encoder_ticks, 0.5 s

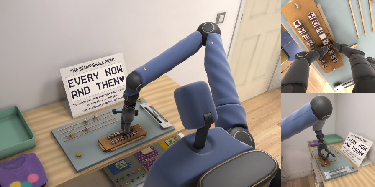R joints 121 25 -120 125 -62 7 -145, 632 -61 66, 12 1 -99, 87 -48 10, 65, tips 0 -12 175, 15 24 179, -15 126 155. Torso joints 551. Base. Camera -498 650 1310, 66 -46 -60, -54 -84 6
3425,2334,685,3473,1344,2127,393,65,0,-12,175,15,24,179,-15,126,155,551,0,0,2048

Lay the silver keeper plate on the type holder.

3449,2342,701,3474,1330,2159,391,71,0,-18,177,15,24,179,-15,126,156,551,0,0,2048
